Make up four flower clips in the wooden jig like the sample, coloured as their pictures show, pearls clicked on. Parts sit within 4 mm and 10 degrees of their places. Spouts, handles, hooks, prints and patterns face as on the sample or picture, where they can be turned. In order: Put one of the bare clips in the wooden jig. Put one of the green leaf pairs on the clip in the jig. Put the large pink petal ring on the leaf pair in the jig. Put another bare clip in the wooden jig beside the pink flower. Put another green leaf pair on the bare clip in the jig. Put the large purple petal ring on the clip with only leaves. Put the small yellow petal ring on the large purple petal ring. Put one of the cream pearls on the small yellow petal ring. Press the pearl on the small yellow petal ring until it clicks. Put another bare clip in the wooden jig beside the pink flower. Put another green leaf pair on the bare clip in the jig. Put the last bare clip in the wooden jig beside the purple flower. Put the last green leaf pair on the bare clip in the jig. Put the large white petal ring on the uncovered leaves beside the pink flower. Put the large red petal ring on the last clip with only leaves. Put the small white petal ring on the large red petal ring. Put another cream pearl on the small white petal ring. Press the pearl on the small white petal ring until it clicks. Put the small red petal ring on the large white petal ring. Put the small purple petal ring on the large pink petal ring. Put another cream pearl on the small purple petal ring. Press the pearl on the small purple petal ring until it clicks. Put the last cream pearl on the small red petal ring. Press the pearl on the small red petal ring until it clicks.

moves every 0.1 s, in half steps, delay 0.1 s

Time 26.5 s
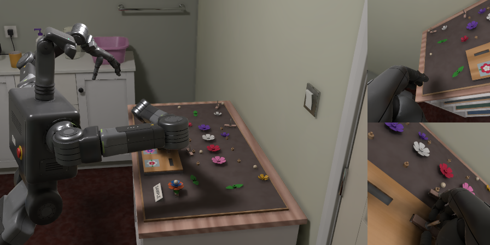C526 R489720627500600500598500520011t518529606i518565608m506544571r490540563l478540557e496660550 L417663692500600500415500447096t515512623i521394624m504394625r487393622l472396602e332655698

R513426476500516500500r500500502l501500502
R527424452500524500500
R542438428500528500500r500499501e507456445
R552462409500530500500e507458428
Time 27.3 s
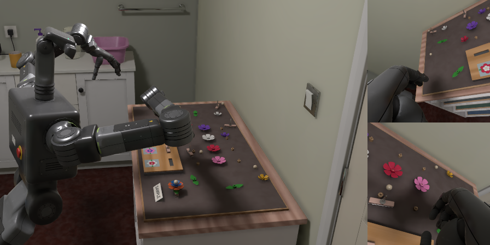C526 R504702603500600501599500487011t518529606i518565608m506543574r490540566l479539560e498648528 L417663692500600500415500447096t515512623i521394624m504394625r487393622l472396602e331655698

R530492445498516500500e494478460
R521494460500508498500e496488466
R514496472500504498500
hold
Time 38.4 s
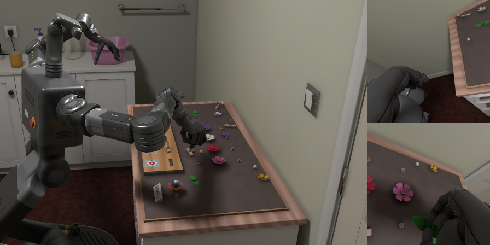C526 R511703608500600500596500473003t517533606i519558608m506544565r490542559l478541553e478653536 L408663748500600500416500446096t515512623i521394624m504394625r487393622l472396602e322655753

R430500567500462502500r500500501
R431504564500464502500m500500502l500499501
R436508559502466501500
R444514551502470500500
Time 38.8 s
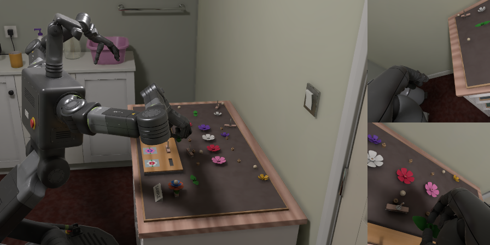C526 R497704621500600500600500498003t517534606i518558608m507544567r490542559l478540554e482651543 L408663748500600500416500446096t515512623i521394624m504394625r487393622l472396602e323655753

R456520540500474500500
R471524526500484500500
R485524514500490502500
R493516504
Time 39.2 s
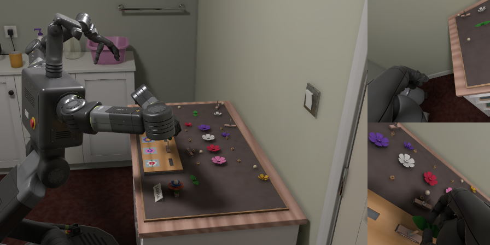C526 R489708628500600500599500514003t517534606i518558608m507544567r490542560l478540554e485652549 L408663748500600500416500446096t515512623i521394624m504394625r487393622l472396602e323655753

hold
hold
hold
hold
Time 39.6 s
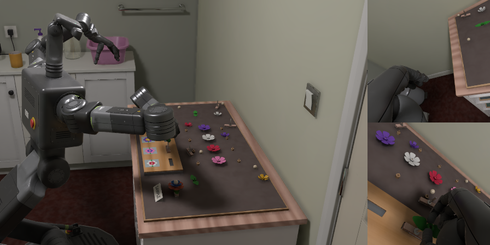C526 R489710628500600500599500515003t517534606i518558608m507544567r490542560l478540554e485652548 L408663748500600500416500446096t515512623i521394624m504394625r487393622l472396602e323655753

hold
hold
R501500498
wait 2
R500498500
hold
R500498500500500498500
R502502500498504492500e505492519
R502504500496508484500
R500506500493510481500
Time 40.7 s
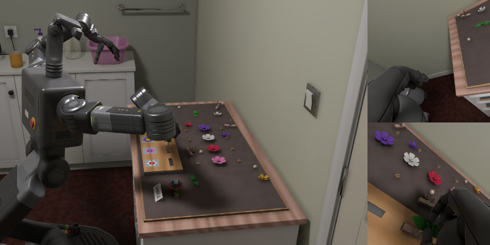C526 R490710628503600499599497513003t517534606i518558608m507544567r490542560l478540554e486651551 L408663748500600500416500446096t515512623i521394624m504394625r487393622l472396602e322655753

R496508501493510481500
R498510500
R498510500499504496500
R500510498
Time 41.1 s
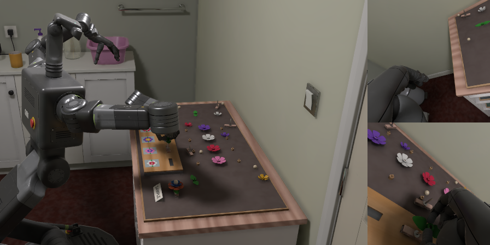C526 R490712629513599495599487508003t517534606i518558608m507544567r490542560l478540554e488652557 L408663748500600500416500446096t515512623i521394624m504394625r487393622l472396602e322655753

R500512498
R500512498
R500510498
R500510498
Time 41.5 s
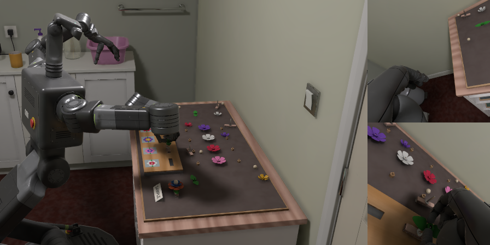C526 R490714629513599495599488507003t517534606i518558608m507544567r490542560l478540554e488653558 L408663748500600500416500446096t515512623i521394624m504394625r487393622l472396602e322655753

R500510498
R500510498
R500510498
R500512498
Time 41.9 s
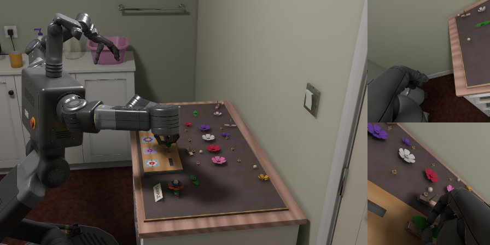C526 R490717629513599495599488507003t517534606i518558608m507544567r490542560l478540554e489654558 L408663748500600500416500446096t515512623i521394624m504394625r487393622l472396602e322655753

R500512500
R500510500
R500508498
R500506498
